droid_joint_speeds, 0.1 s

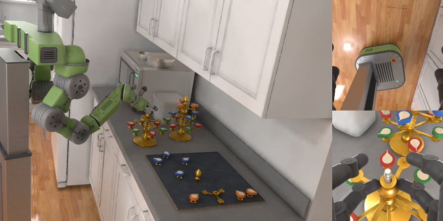R joints -15 -40 82 81 22 -79 112, 579 -64 188, 81 21 -54, 26 -96 1, 45, tips 18 -31 146, 18 31 147, -18 19 144, -18 -18 144. L joints 76 -39 91 60 122 145 -146, 162 533 35, 0 0 -100, 98 -21 0, 126, tips 18 74 147, 18 -74 147, -18 -74 147, -18 74 147. Torso joints 748. Base. Camera -496 -1610 893, 57 74 -35, 81 -57 13

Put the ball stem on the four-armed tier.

[-0.01, -0.02, 0.00, 0.02, -0.01, 0.00, 0.01, 0.64, 0.000, 0.000, 0.000, 0.000, 0.000, 0.000, 0.000, 0.015, -0.005, 0.000, -0.013, -0.009, 0.02, 0.00, 0.00, 0.00, 0.01, 0.00, -0.01, 0.00, 0.000, 0.000, 0.000, 0.000, 0.000, 0.000, 0.000, 0.000, 0.000, 0.000, 0.000, 0.000, 0.001, 0.000, 0.000, 0.00]
